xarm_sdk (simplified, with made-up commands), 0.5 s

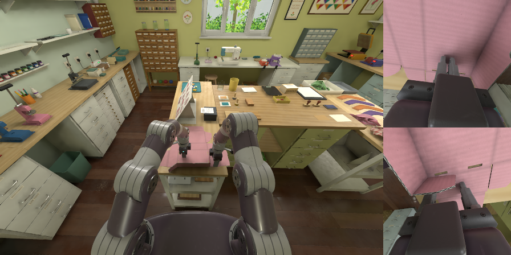R 481 -156 15, 0 0 -100, 100 -2 0, 60. L 522 51 20, -1 0 -100, -100 2 1, 9. Base. Camera 23 0 769, 72 0 -70, 0 -100 0
right.set_servo_cartesian([481.3, -155.6, 14.8, -180.0, -0.2, 89.1])
right.set_gripper_position(545)
left.set_servo_cartesian([521.8, 51.1, 20.3, 179.6, 0.0, -91.3])
left.set_gripper_position(86)
base.move(0.0, 0.0, 0.0)

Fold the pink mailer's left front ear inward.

right.set_servo_cartesian([482.1, -155.7, 10.5, -180.1, -0.2, 89.0])
right.set_gripper_position(547)
left.set_servo_cartesian([467.7, 61.9, 94.3, 179.7, -0.1, -91.3])
left.set_gripper_position(514)
base.move(0.1, -0.2, 0.0)
